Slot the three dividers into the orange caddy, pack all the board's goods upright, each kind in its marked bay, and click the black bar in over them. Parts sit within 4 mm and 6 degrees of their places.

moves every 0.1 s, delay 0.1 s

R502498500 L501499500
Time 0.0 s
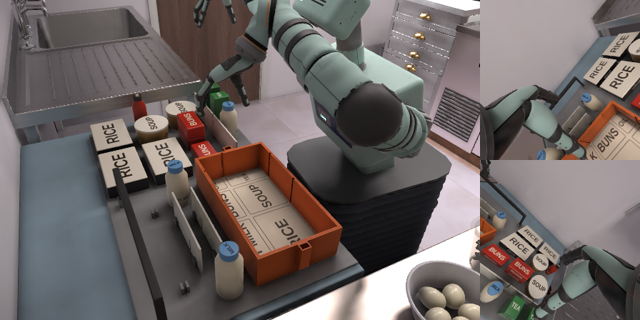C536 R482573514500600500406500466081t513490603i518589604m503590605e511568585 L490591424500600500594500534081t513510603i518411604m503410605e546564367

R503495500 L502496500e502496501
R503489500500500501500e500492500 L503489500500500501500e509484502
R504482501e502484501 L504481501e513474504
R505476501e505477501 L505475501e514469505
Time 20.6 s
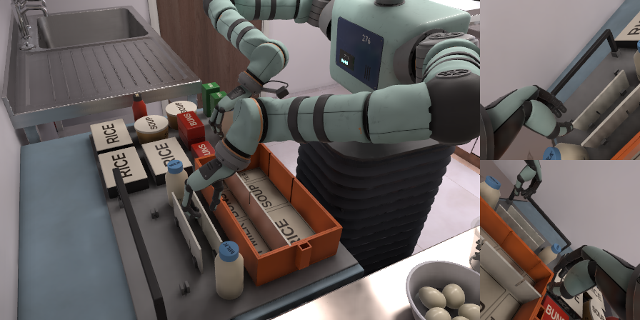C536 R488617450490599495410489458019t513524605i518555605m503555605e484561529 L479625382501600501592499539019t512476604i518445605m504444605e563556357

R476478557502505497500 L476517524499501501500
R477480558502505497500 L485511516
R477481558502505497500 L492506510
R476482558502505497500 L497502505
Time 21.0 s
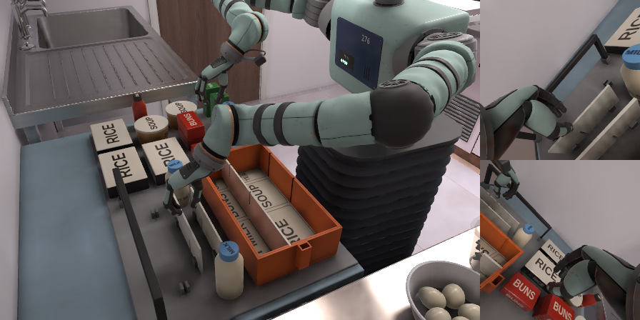C536 R478608475494600498407493464019t513524605i518555605m503555605e489554557 L471631390500600500592500538019t512476604i518445605m504444605e553562363

R476483558501505497500
R477485556501505497500
R478486553501505498500
R482488545501504498500
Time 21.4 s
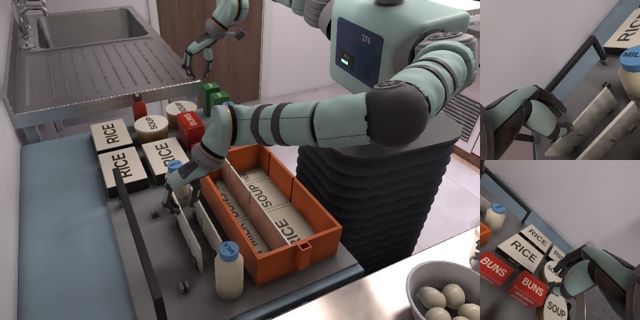C536 R468602500498600499404497471019t513524605i518555605m503555605e504550581 L470631391500600500593500538019t512476604i518445605m504444605e553562363

R486490535501503498500
R490493523501502499500
R494495514501502500500
R498497506
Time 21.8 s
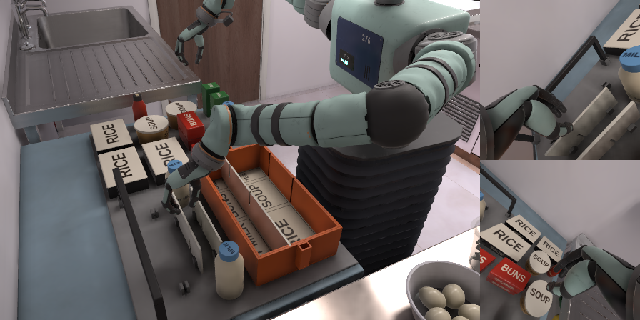C536 R463599511500600500403500474019t513524605i518555605m503555605e511548588 L470631391500600500593500538019t512476604i518445605m504444605e553562363

hold
hold
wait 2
R502499499 L502498499
R502499498
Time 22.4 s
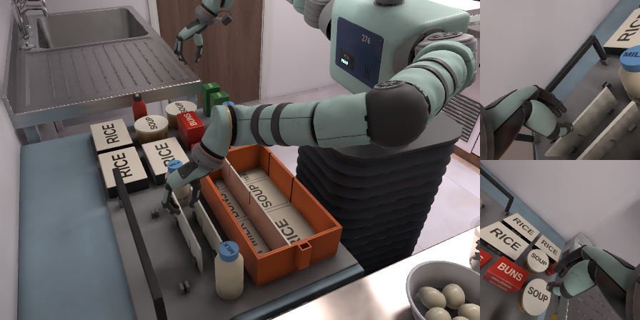C536 R463599511500600500403500475019t513524605i518555605m503555605e511548588 L470631390500600500593500538019t512476604i518445605m504444605e553562363

L501499499
hold
hold
L501500500
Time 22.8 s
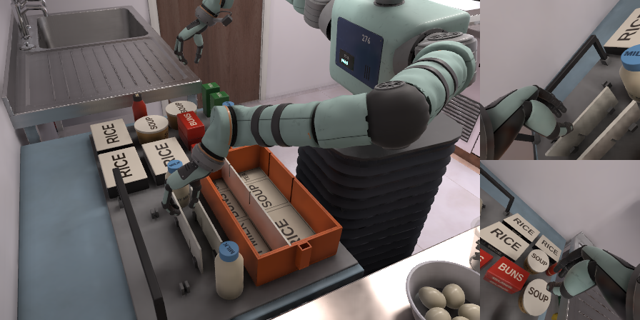C536 R463599511500600500403500475019t513524605i518555605m503555605e511548588 L470631390500600500593500538019t512476604i518445605m504444605e553562363

L501503500
L501507500
L501510500
L500513500501500500500
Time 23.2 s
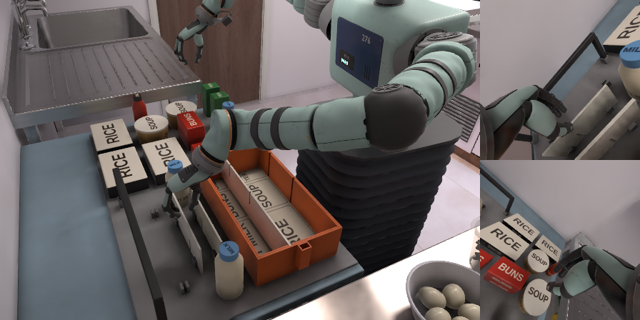C536 R463599511500600500403500475019t513524605i518555605m503555605e511548588 L470635390500600500592500538019t512476604i518445605m504444605e552564363

L500514500
L501514500500500500500
L502513500
L502509500
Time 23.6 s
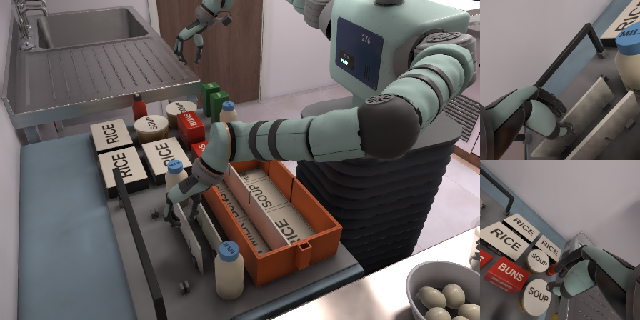C536 R463599511500600500403500475019t513524605i518555605m503555605e511548588 L470641390500600500593500538019t512476604i518445605m504444605e552568364

L501505500
hold
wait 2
Lt500495500i500505500m500505500
hold
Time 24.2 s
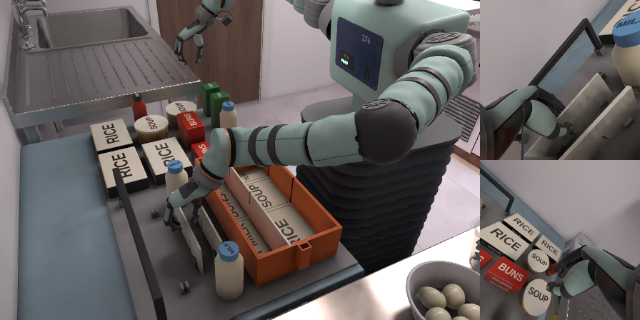C536 R463599511500600500403500475019t513524605i518555605m503555605e511548588 L470643390500600500593500538019t512476604i518445605m504445605e551569364

Li500505500
Lt500496500i500506500m500505500
Lt500496500i500505500m500505500
Lt500496500i500506500m500505500
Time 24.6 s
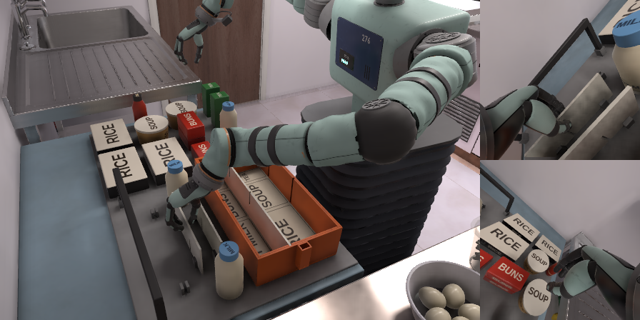C536 R463599511500600500403500475019t513524605i518555605m503555605e511548588 L470643390500600500593500538007t513471604i518452606m504451605e551569364

Lt500496500i500506500m500505500
Lt500499500i500502500m500505500
Lt502483493i499512494m500505497
Lt505467481i498522487m501509494
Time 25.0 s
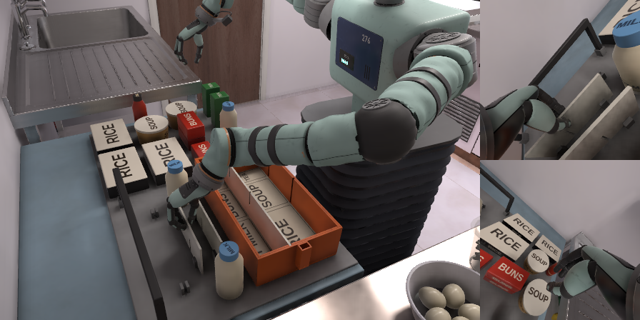C536 R463599511500600500403500475019t513524605i518555605m503555605e511548588 L470643390500600500593500538001t513470605i518456606m503456606e551569364

Lt508457468i497529479m501513491
Lt507459469
L502495500i497531479m500514491
L502490500t507460470
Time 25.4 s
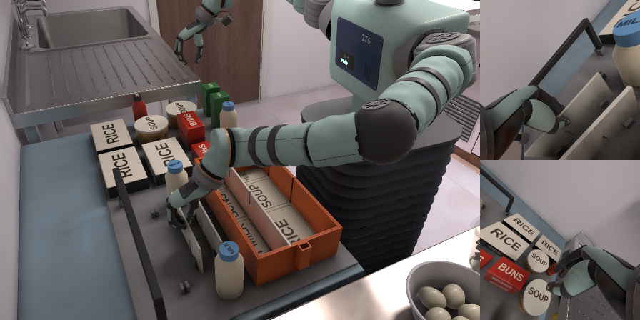C536 R463599511500600500403500475019t513524605i518555605m503555605e511548588 L470643390500600500593500538000t513466603i518456605m504456604e551569364

L502483500
L502476501
L501470501e502481499
L501464500e503478499
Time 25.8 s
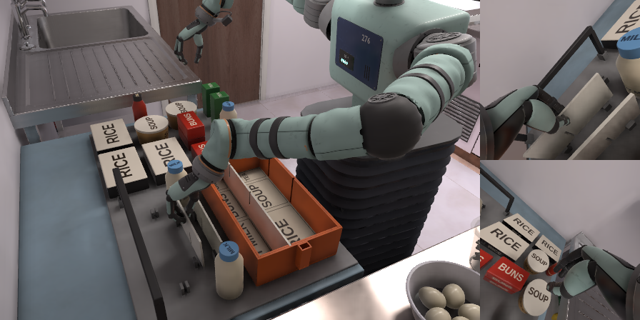C536 R463599511500600500403500475019t513524605i518555605m503555605e511548588 L470635390500600500592500538000t513466603i518456605m504456604e553563363

L502462502500502500500e504479499
L504463506500505500500
L508468511500510500500
L511474516500516500500
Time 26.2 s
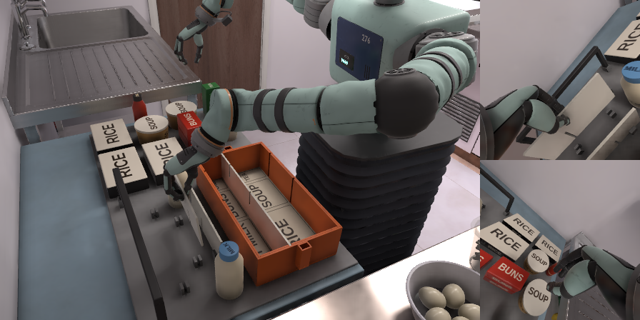C536 R463599511500600500403500475019t513524605i518555605m503555605e511548588 L471620392499600500595501533000t513466603i518456605m504456604e556555361

L514481522500521501500
L517488528500526501500
L519492532501530501500
L521496534501531501500
